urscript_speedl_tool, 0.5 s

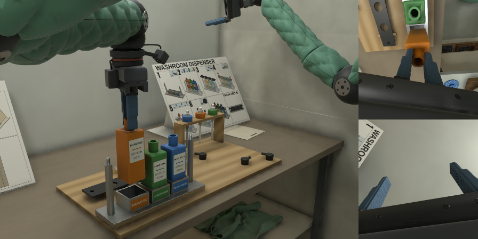R 100 -23 1393, -96 25 -9, -19 -88 -43, 110. L -104 219 744, 1 100 0, 42 0 -91, 21. Base. Camera 444, 0 28 96, 100 0 0

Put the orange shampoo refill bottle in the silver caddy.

speedl(in_tool([0.001, 0.001, -0.001, 0.00, 0.00, 0.00]), a=5) # right
rq_move(0) # right
speedl(in_tool([0.000, 0.001, 0.039, -0.01, 0.00, 0.00]), a=5) # left
rq_move(254) # left
set_base([0.000, 0.000, 0.000])
